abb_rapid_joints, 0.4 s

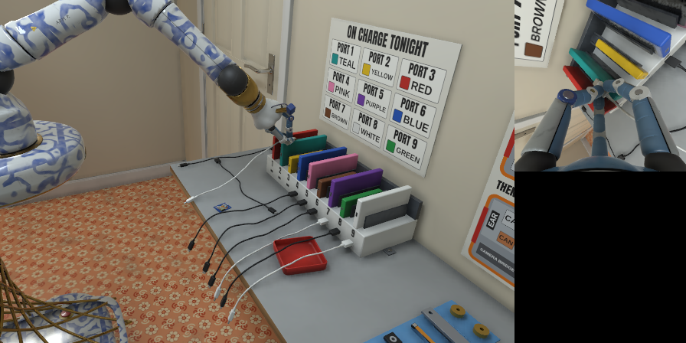R joints -3 56 -29 83 -80 -27 -93, 761 -145 936, 71 0 -71, -71 0 -71, 5, tips 0 -2 144, 13 6 146, -14 5 146. Torso joints 578. Base. Camera 201 -1005 1367, 42 77 -47, 89 -46 4
MoveAbsJ [-2.8,56.0,-29.1,82.7,-80.3,-27.3,-93.0], vmax, fine, tool0;
g_MoveTo 5.1;
Set_thumb [0.0,-2.4,143.7];
Set_index [13.4,5.5,146.0];
Set_middle [-13.8,5.4,146.4];
Set_torso [578.2];
Set_base [0.0,0.0,0.0];

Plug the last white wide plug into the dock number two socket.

MoveAbsJ [-2.7,56.4,-28.9,82.6,-79.4,-27.2,-93.9], vmax, fine, tool0;
g_MoveTo 0.0;
Set_thumb [0.0,-2.2,142.8];
Set_index [4.3,3.2,141.8];
Set_middle [-2.8,3.9,142.0];
Set_base [-0.1,0.0,0.0];
